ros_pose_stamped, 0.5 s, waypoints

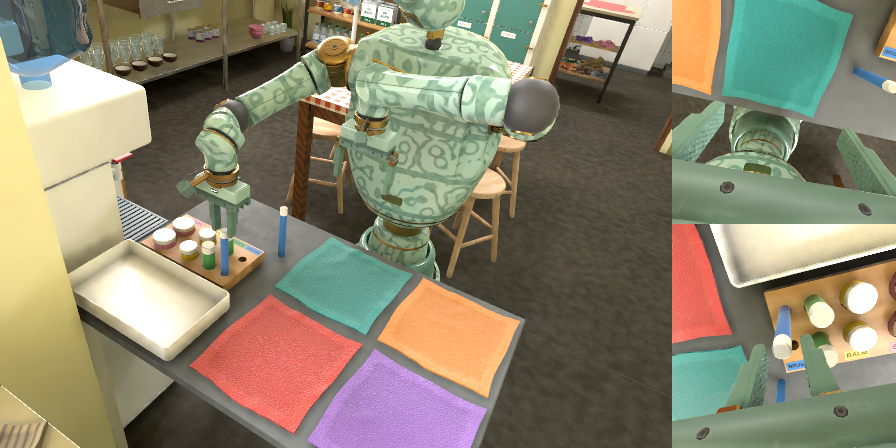R 550 -232 162, 0 1 -100, -2 -100 -1, 32. L 349 -14 277, 0 0 -100, 0 -100 0, 110. Base. Camera 1213 346 816, -74 -35 -58, -49 86 11
right_pose: {position: {x: 0.5502, y: -0.2325, z: 0.1619}, orientation: {x: -1.000, y: 0.009, z: -0.001, w: 0.006}}
right_gripper: {position: 0.0321}
left_pose: {position: {x: 0.3487, y: -0.0138, z: 0.2770}, orientation: {x: -1.000, y: 0.000, z: 0.001, w: 0.000}}
left_gripper: {position: 0.1100}
base: {forward: 0.0000, left: 0.0000, turn_left: 0.000}

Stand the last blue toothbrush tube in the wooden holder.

right_pose: {position: {x: 0.4803, y: -0.2115, z: 0.1833}, orientation: {x: -1.000, y: 0.008, z: -0.001, w: 0.006}}
right_gripper: {position: 0.0351}
left_pose: {position: {x: 0.3484, y: -0.0139, z: 0.2770}, orientation: {x: -1.000, y: 0.000, z: 0.000, w: 0.000}}
base: {forward: 0.0000, left: -0.0001, turn_left: -0.001}
